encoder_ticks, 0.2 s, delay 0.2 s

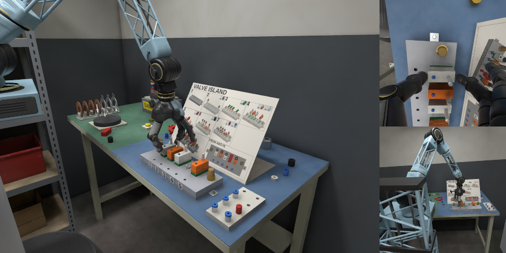R joints 15 41 -24 118 43 30 -78, 548 -300 78, 6 7 -100, 99 11 6, 57, tips 0 -44 175, 30 95 176, 0 37 177, -30 95 176. Torso joints 594. Base. Camera 150 -1007 443, 54 77 -35, 82 -57 0
2216,2514,1780,3389,2543,2392,1157,57,0,-44,175,30,95,176,0,37,177,-30,95,176,594,0,0,2048

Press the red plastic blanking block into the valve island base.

2081,2456,1694,3465,2566,2403,1408,71,0,-48,176,30,122,159,0,45,178,-30,122,158,594,0,0,2048
